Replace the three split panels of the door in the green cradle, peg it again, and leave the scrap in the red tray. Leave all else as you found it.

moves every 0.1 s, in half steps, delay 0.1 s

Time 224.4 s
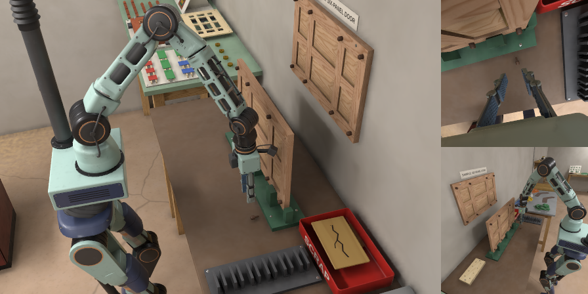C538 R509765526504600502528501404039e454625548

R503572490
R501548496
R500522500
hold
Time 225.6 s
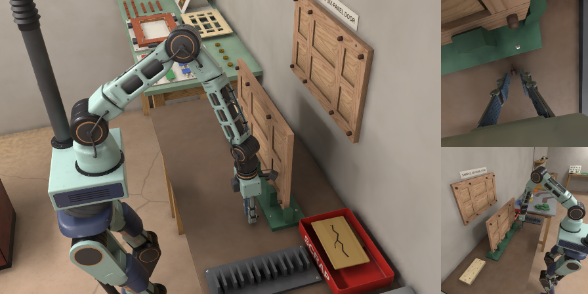C538 R510785524505600502527500404027e467638543

hold
hold
R500502500500500500472
hold
hold
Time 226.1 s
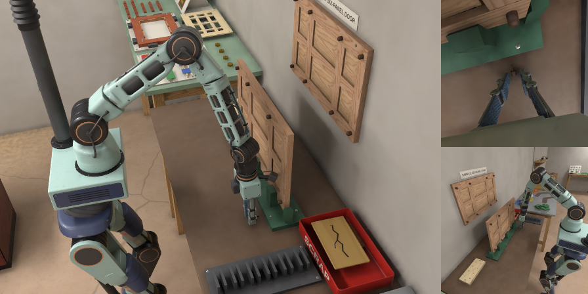C538 R510786524505600502527500404027e468640542

hold
hold
hold
hold
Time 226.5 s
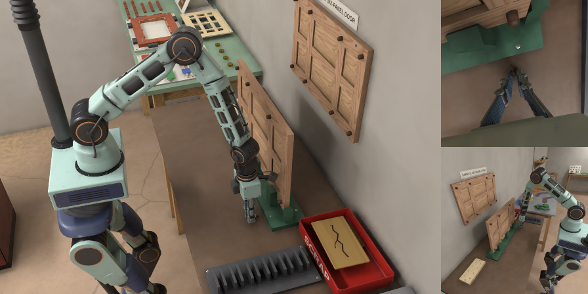C538 R510786524505600502528500404012e468640542

hold
R500482500
R501462498
R501434498
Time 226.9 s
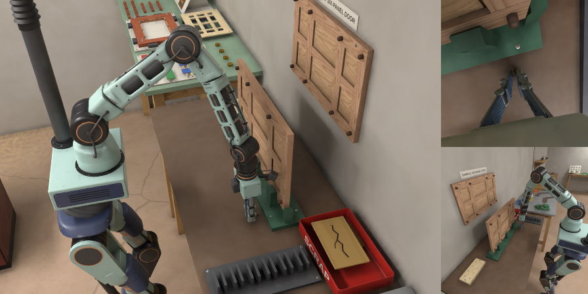C538 R510784524506600502527500404012e467639543

R501414498
R501402496e447446521
R502398494e446450518
R505396494e444452511
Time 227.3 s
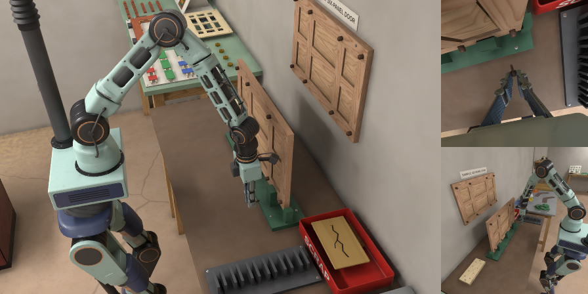C538 R510765523506600502528500404012e458628546

R505396494e445456504
R506396492e446460500
R506400492e451466496
R511398493e455470494
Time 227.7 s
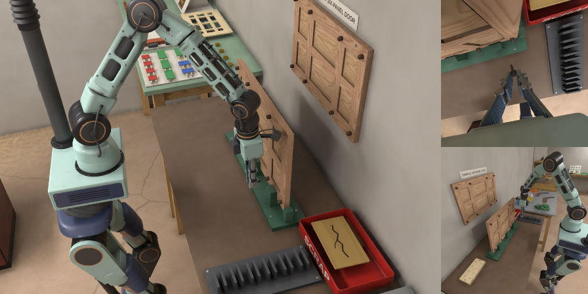C538 R511742522506600502527500404012e445618547

R516396493e462476492
R522398495e472482493
R531402500e484490494
R543412504e501500498
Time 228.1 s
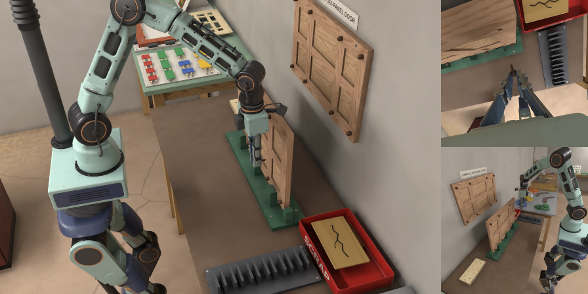C538 R515720521506600501527500404012e436612545

R550424508e516510503
R548448508
R538470508
R522490505
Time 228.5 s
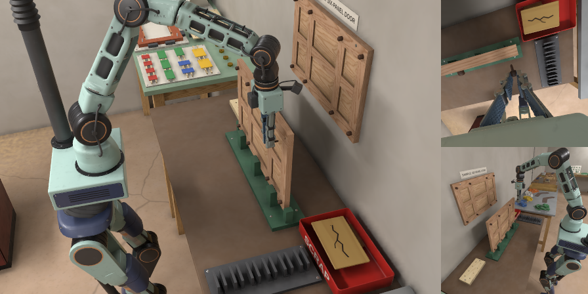C538 R524705522505600501527500404012e438613545

R509498502501500498500
hold
hold
R506502502
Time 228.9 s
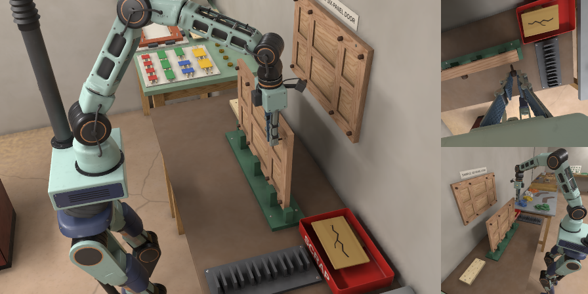C538 R526704522506600502527500404012e440614545

R510502503
R510502503
R510500503
R515500504500500503500
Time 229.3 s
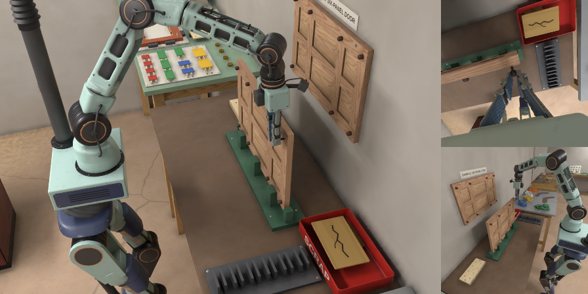C538 R528705523505600502527500404012e441615546

R522500505499500504500
R523500506498500506500
R523500506498500506500
R523500506498500506500
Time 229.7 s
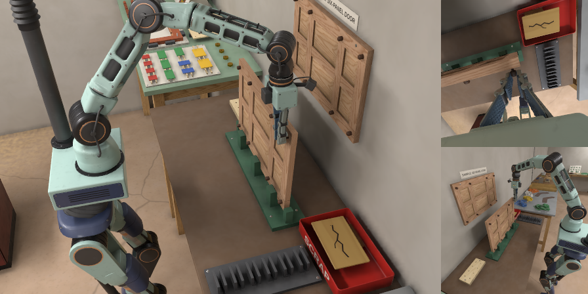C538 R532704524502600501527500404012e447619546

R521500507499500507500
R515502504
R507502504
hold
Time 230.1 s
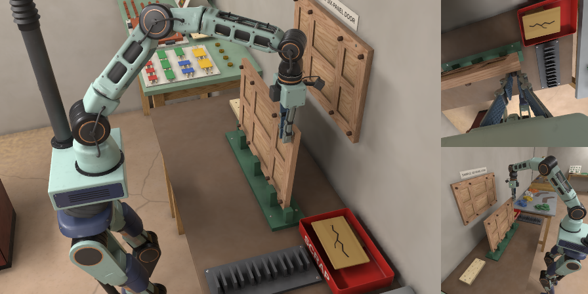C538 R535704525498600500527501404012e453624546

hold
R509502502
R515502504
R521502507
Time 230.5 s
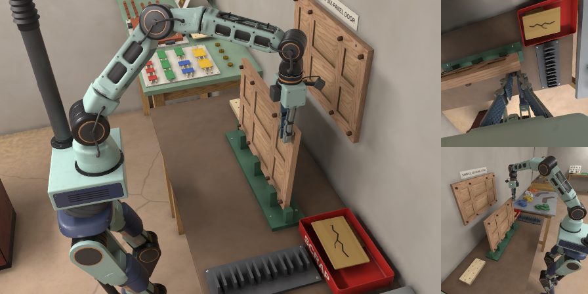C538 R536704525498600500527501404012e453624546

R522504508
R522504508
R522504508
R521504507
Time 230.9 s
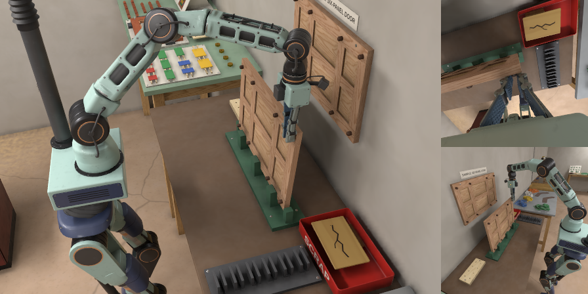C538 R538704525496600500527501404012e456626546

hold
hold
R504502501
R493502499
